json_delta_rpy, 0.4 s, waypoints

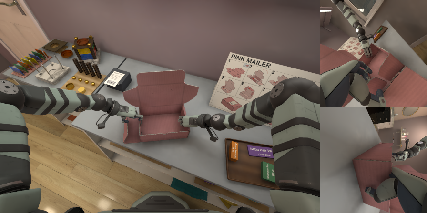R 511 -128 34, 59 11 -80, -10 99 6, 4, tips 15 32 103, 20 47 104, 4 49 103, -10 49 102. L 487 127 75, 3 -17 -98, -8 98 -18, 31, tips 12 -9 91, 13 -69 91, 5 -37 63, -8 -34 55. Base. Head 0 54. Camera 121 -1 710, 58 0 -81, 0 -100 0

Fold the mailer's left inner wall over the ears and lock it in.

{"right": {"position": {"x": -0.8, "y": -0.9, "z": -13.7}, "rotation": {"roll": -0.3, "pitch": 0.1, "yaw": 0.5}, "grip": 0.00, "thumb": {"thumb_x": 1.8, "thumb_y": 25.9, "thumb_z": -13.3}, "index": {"index_x": -2.6, "index_y": -14.4, "index_z": -7.4}, "middle": {"middle_x": 0.2, "middle_y": -5.1, "middle_z": -2.2}, "ring": {"ring_x": 0.1, "ring_y": -3.0, "ring_z": -1.1}}, "left": {"position": {"x": 0.2, "y": 7.7, "z": -7.4}, "rotation": {"roll": -0.2, "pitch": 0.4, "yaw": 0.1}, "grip": 0.32, "thumb": {"thumb_x": 1.3, "thumb_y": -3.9, "thumb_z": 0.2}, "index": {"index_x": 1.0, "index_y": 5.1, "index_z": 0.0}, "middle": {"middle_x": 0.0, "middle_y": 0.0, "middle_z": 0.1}, "ring": {"ring_x": 0.0, "ring_y": 0.0, "ring_z": 0.1}}, "base": {"forward": 0.0, "left": -0.1, "turn_left": 0.0}}
